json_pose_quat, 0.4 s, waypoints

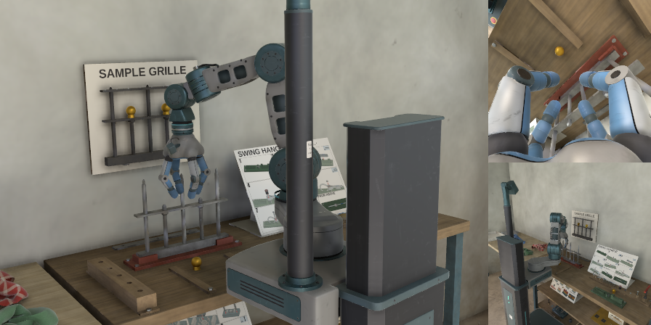R 484 63 217, 0 -1 -100, 99 -13 0, 47, tips 0 -33 157, 33 0 157, 0 33 157, -34 0 157. Base. Camera -860 964 600, 76 -63 -19, -64 -77 -2
{"arm": {"position": [0.484, 0.063, 0.217], "rotation": [0.001, 0.753, 0.658, -0.003], "gripper": 0.047, "thumb": [0.000, -0.033, 0.157], "index": [0.033, 0.000, 0.157], "middle": [0.000, 0.033, 0.157], "ring": [-0.034, 0.000, 0.157]}, "base": [0.000, 0.000, 0.000]}

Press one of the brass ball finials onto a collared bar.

{"arm": {"position": [0.462, 0.068, 0.149], "rotation": [-0.002, 0.585, 0.811, -0.003], "thumb": [0.000, -0.034, 0.157], "middle": [0.000, 0.034, 0.157]}}
